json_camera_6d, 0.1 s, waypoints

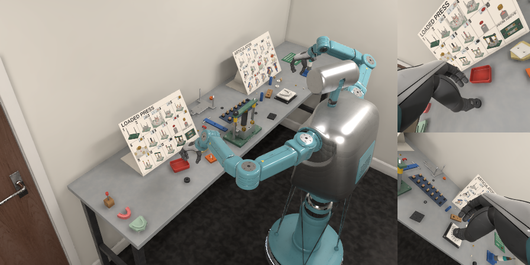R 569 -352 2109, 0 76 65, -75 -42 50, 28, tips 15 25 124, 23 69 125, 7 68 126. L -34 132 1800, 1 77 64, 90 28 -35, 42, tips 15 -18 124, 24 -75 125, 7 -76 125. Base. Camera 1388, 0 -76 -64
{"right": {"position": [0.569, -0.352, 2.109], "rotation": [-0.659, 0.487, -0.573, -0.752, -0.424, 0.504], "gripper": 0.028, "thumb": [0.015, 0.025, 0.124], "index": [0.023, 0.069, 0.125], "middle": [0.007, 0.068, 0.126]}, "left": {"position": [-0.034, 0.132, 1.800], "rotation": [0.445, -0.580, 0.682, 0.895, 0.280, -0.346], "gripper": 0.042, "thumb": [0.015, -0.018, 0.124], "index": [0.024, -0.075, 0.125], "middle": [0.007, -0.076, 0.125]}, "base": [0.000, 0.000, 0.000]}

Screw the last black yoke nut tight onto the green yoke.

{"right": {"position": [0.568, -0.352, 2.109], "rotation": [-0.659, 0.488, -0.573, -0.752, -0.424, 0.504], "gripper": 0.028, "thumb": [0.015, 0.026, 0.124], "index": [0.024, 0.068, 0.125], "middle": [0.007, 0.068, 0.126]}, "left": {"position": [-0.058, 0.194, 1.815], "rotation": [0.210, -0.632, 0.746, 0.978, 0.131, -0.165], "gripper": 0.042, "thumb": [0.016, -0.018, 0.124], "index": [0.024, -0.075, 0.125], "middle": [0.007, -0.075, 0.125]}, "base": [0.000, 0.000, 0.000]}
